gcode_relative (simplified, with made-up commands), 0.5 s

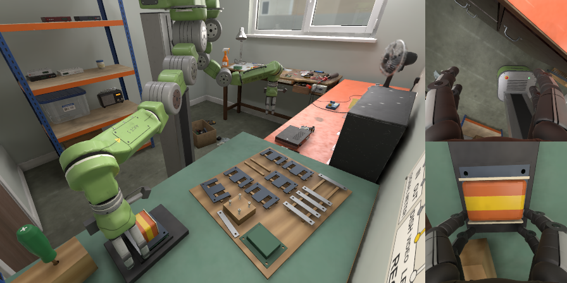R 70 -810 906, 0 0 -100, 85 -53 0, 92, tips 18 -54 146, 18 54 146, -18 48 147, -18 -48 147. L 449 251 846, 0 0 -100, 0 -100 0, 126, tips 18 74 147, 18 -74 147, -18 -74 147, -18 74 147. Base. Camera 349 -1036 1378, -19 82 -54, 98 21 -3

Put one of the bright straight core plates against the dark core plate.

T1 G91 G1 X0.0 Y0.0 Z0.0 A0.0 B0.0 C0.0 S96.2
T1 M100 (thumb) 0.0 -9.1 -0.7
T1 M100 (index) 0.0 13.3 -1.1
T1 M100 (middle) 0.0 7.6 0.0
T1 M100 (ring) 0.0 -7.6 0.0
